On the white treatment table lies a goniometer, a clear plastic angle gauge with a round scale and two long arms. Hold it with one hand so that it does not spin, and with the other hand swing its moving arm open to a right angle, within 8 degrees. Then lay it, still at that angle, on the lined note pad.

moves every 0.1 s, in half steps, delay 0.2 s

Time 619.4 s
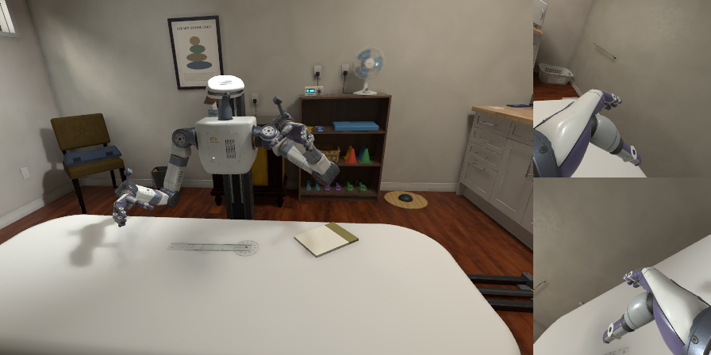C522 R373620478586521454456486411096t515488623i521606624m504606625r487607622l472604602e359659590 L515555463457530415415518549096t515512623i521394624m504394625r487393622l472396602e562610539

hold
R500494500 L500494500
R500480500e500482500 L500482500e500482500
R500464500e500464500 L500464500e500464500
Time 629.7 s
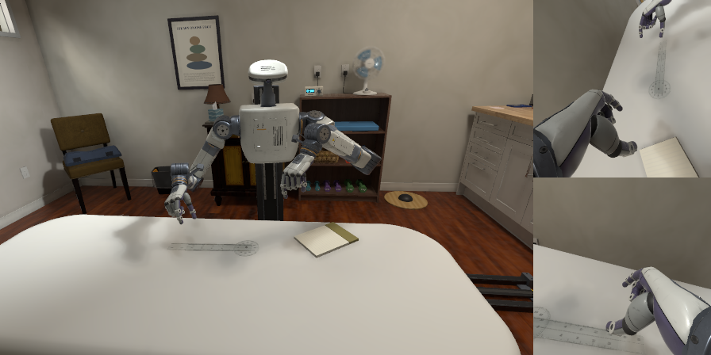C522 R420627474534586462476469408050t515502624i515592625m506544574r490540566l479539560e395634586 L519604474506600495585498553044t515494624i515413625m506456574r490460566l479461560e600593526

R473520513503506526500 L434560505490566498500
R473520513503506526500 L434560505490566500500
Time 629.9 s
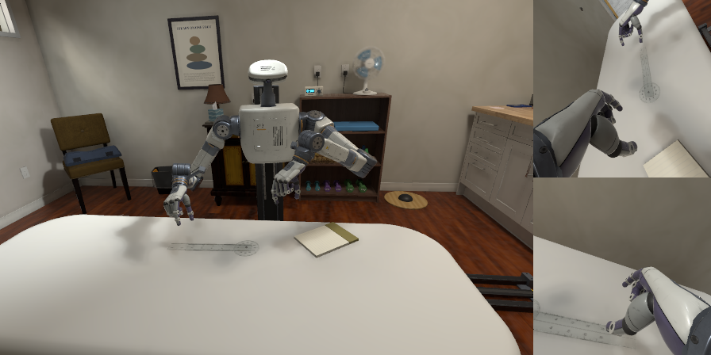C522 R417629476526589461476467409050t515502624i515592625m506544574r490540566l479539560e394634588 L512611474507599491595496531044t515494624i515413625m506456574r490460566l479461560e596595524

R476520511503504524500 L436558505488564503500
R478520511503504522500 L436558505486564505500
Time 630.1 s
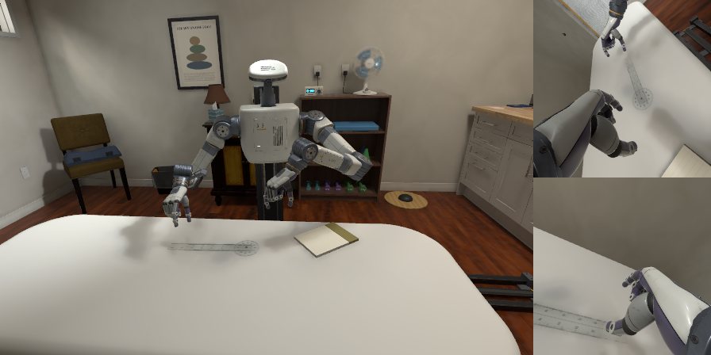C522 R414632477516591462478466409050t515502624i515592625m506544574r490540566l479539560e394633590 L504617475505599486600496507044t515494624i515413625m506456574r490460566l479461560e591598522

R480516511501504520500 L436560505484564507500
R482516511501504518500 L436562503484564511500
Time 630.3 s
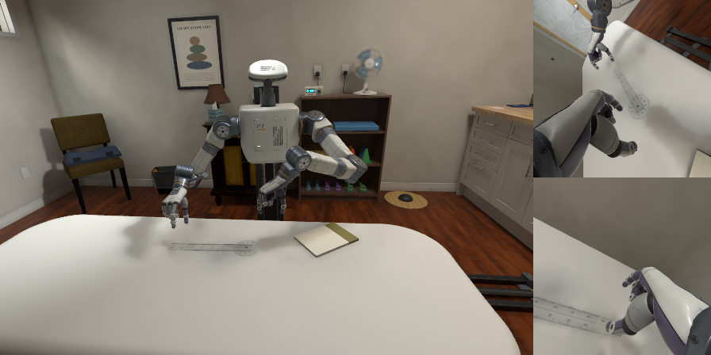C522 R411634478507592463479465409050t515502624i515592625m506544574r490540566l479539560e394633592 L497623475499598481599498484044t515494624i515413625m506456574r490460566l479461560e585600521

R484514507501504516500 L438560503483560513500
R486512505501504514500 L442558504483558513500
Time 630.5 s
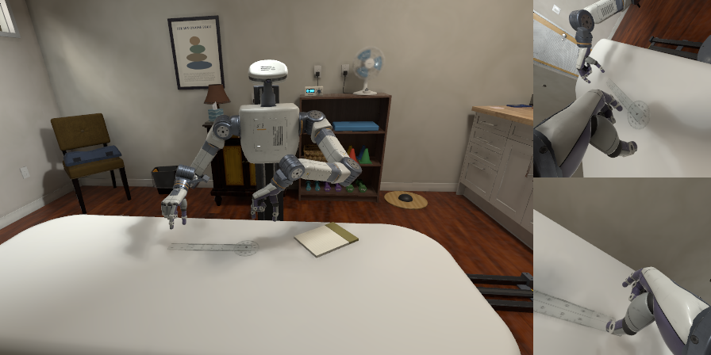C522 R408636480500593463480464409050t515502624i515592625m506544574r490540566l479539560e394633593 L490630475492597477592499461044t515494624i515413625m506456574r490460566l479461560e579603520

R488510505502502510500 L452548502485548513500
R490508506502502508500 L462536500489536512500
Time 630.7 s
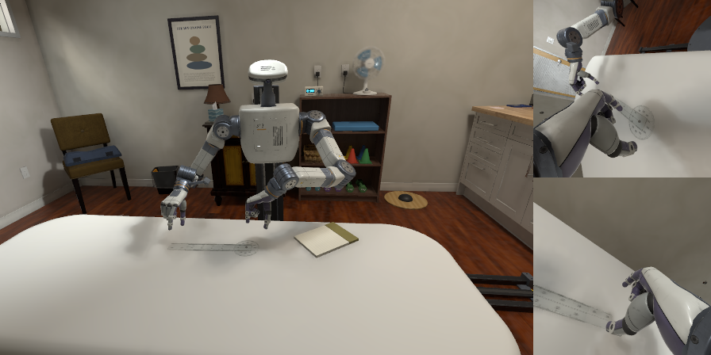C522 R406637480494593463481463409050t515502624i515592625m506544574r490540566l479539560e394633594 L483636476481595474581500442044t515494624i515413625m506456574r490460566l479461560e573606520

L480520501494520508500
hold
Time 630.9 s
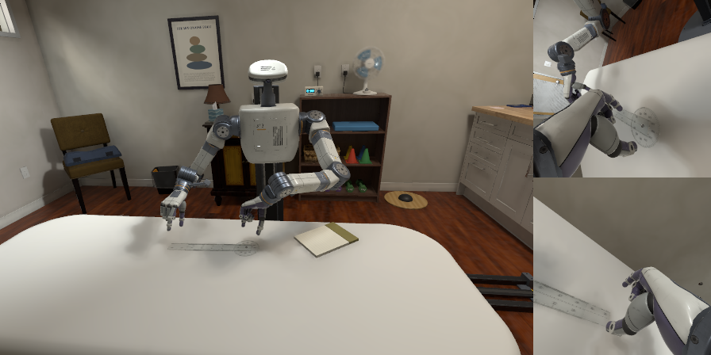C522 R405638481491593464482463409050t515502624i515592625m506544574r490540566l479539560e394633595 L478641476472592474571501429044t515494624i515413625m506456574r490460566l479461560e568607520

hold
L500498500
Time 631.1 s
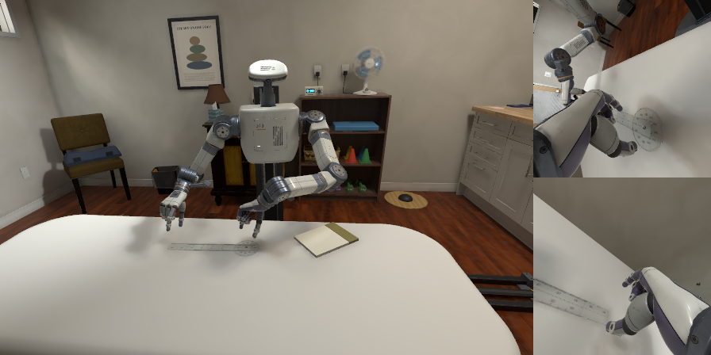C522 R405638481489593464482463409050t515502624i515592625m506544574r490540566l479539560e394633596 L476643476469591474566501425044t515494624i515413625m506456574r490460566l479461560e565608520

L498504500
L498530494500500498500
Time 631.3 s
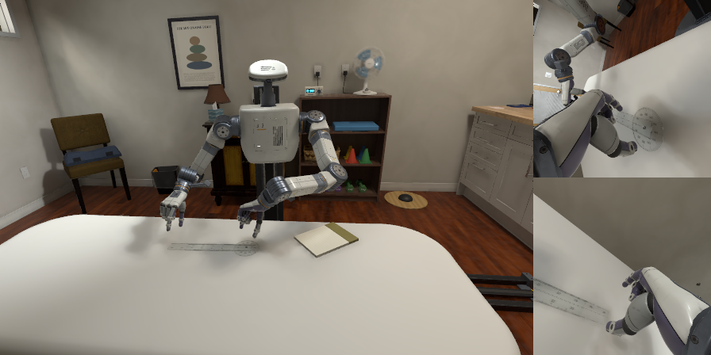C522 R405638481489593464482463409050t515502624i515592625m506544574r490540566l479539560e394633596 L476642476469591474566501425044t515494624i515413625m506456574r490460566l479461560e565608520

L498558490
L500568492
